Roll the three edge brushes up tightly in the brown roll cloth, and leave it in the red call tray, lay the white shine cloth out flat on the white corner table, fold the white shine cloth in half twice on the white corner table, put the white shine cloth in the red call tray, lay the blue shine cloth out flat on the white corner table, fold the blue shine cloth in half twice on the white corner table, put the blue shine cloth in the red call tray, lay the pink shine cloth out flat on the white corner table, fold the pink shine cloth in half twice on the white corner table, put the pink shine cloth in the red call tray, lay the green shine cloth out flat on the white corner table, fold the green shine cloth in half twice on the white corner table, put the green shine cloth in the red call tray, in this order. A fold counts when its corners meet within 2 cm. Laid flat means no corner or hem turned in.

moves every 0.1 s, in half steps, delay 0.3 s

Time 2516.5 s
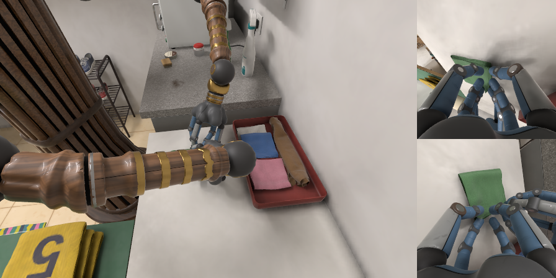C547 R490639347465579551574490566024t500479679i522500679m500522678r478500679e422545280 L488639368470587460551550570024t500522679i522500679m500478679r478500679e492534490

R514500499499502490500 L514498505501500490500
R514498501499502492500 L512498505501500492500
R510496501501500492500 L508498503500500494500
R506498502 L506500502500500496500
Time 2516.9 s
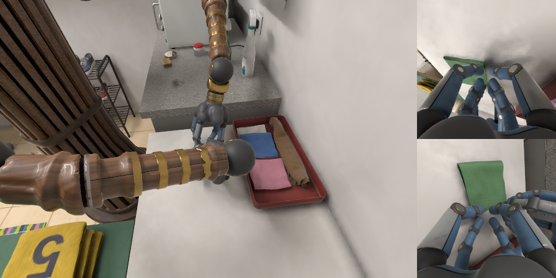C547 R494639347471580552573484566024t500479679i522500679m500522678r478500679e421545279 L492639368477589460555546570024t500522679i522500679m500478679r478500679e492531489

hold
R500500502 L500498500500500498500
L498498500
hold
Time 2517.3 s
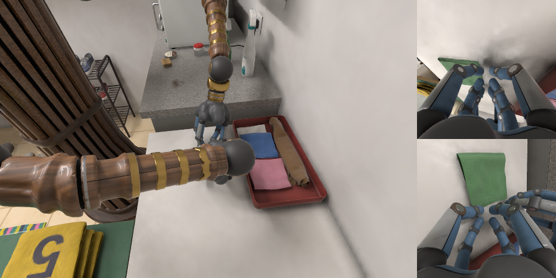C547 R496639347475581552573480566024t500479679i522500679m500522678r478500679e421546279 L495639369480590461557543570024t500522679i522500679m500478679r478500679e492530489

hold
hold
R496498500
hold
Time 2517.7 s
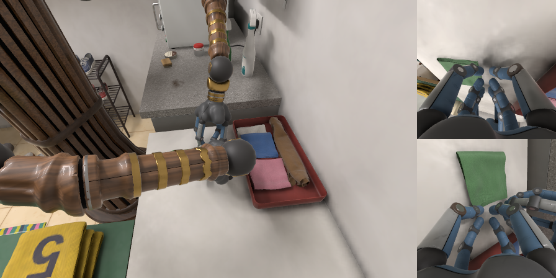C547 R497639347475581552573480566024t500479679i522500679m500522678r478500679e421546279 L495639369481590461557543570024t500522679i522500679m500478679r478500679e492529489

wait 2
R498498500
Le496530506
Le493552513
Le489558519
Le489556515
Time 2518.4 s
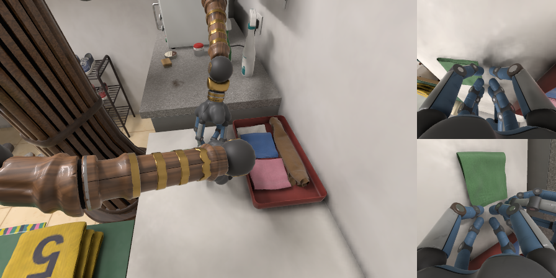C547 R496639347475581552573480566023t500479679i522500679m500522678r478500679e420546279 L495639369481590461557543570024t500522679i522500679m500478679r478500679e492531490

hold
Le498518496
hold
hold
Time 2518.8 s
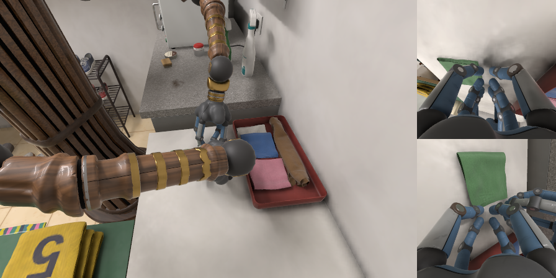C547 R496639347475581552573480566023t500479679i522500679m500522678r478500679e420546279 L495639369480590461557543570024t500522679i522500679m500478679r478500679e490541493

R502496502t500499500i501500501m500501501r499500500 L498492502t500501500i501500500m500499500r499500500
R506494502i501500501 L500484504
R506494500i501500500m500501500e511494511 L502478506
R506492498 L502478506
